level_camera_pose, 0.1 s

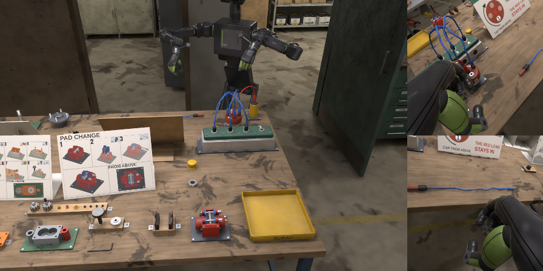R -172 921 2154, 27 95 -15, -50 1 -87, 14, tips 17 27 107, 17 67 108, 6 44 74, -10 40 66, -21 40 59. L 226 813 1972, -29 95 11, 34 0 94, 18, tips 17 -24 106, 17 -70 107, 6 -43 74, -10 -40 66, -21 -39 60. Base. Camera 1106, 0 55 83, 100 0 0
R457730789527595485450501413014t500500500i500500500m500500500r500500500l500500500 L556703743471595511534500594018t500500500i500500500m500500500r500500500l500500500 B500500500

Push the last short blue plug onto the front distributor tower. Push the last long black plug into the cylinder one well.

Rt500499500m500500499 L557703743471595511534500594018t500501500 B525441539
